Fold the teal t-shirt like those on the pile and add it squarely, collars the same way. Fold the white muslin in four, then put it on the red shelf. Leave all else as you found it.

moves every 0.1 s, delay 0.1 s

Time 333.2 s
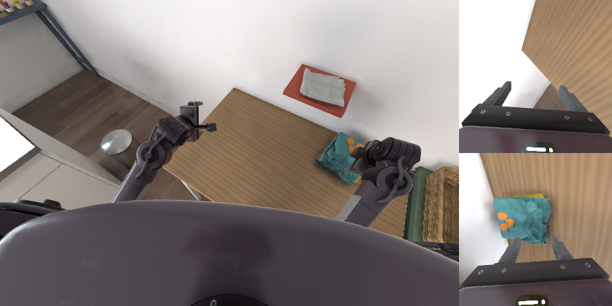C562 R616641313524592531444540427063e551624231 L471624353516564575494577436100e414618240

R497492488e493499490
Re503500492
R500500499e508501493
R501500499500500500500e509500492
R500497495501500499507e503499491
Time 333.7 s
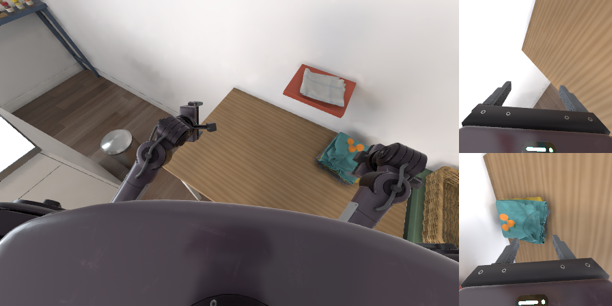C562 R615638309526591534445542428070e549623226 L471624353516564575494577436100e414618241

R497492487503500498500e491498489
R496491484503500498500
R498494491e498499492
R500498498e509500494
Re512501494
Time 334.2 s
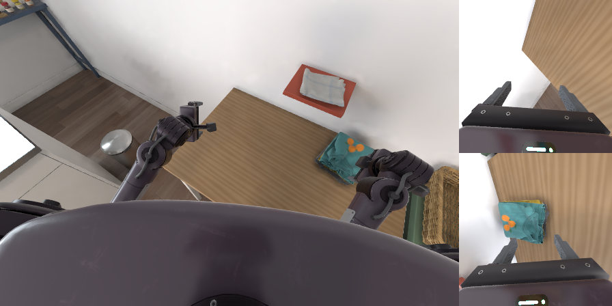C562 R615635305528589537446546430077e547622221 L471624353516564575494577436100e415618241

R500500499500500500506e511501495
R499495492501500499500e500499492
R497490484503500497500e489497489
R497492486e493497490
R498496494e506499494
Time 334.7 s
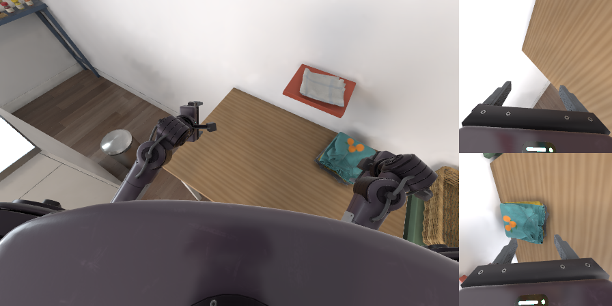C562 R614634301530587538447549431077e546622216 L471624353516564575494577436100e414618240

Re514500496
Re516501497
R500499497501500500507e511500496
R498493488502500498500e496498493
R497490484503500498500e488497492
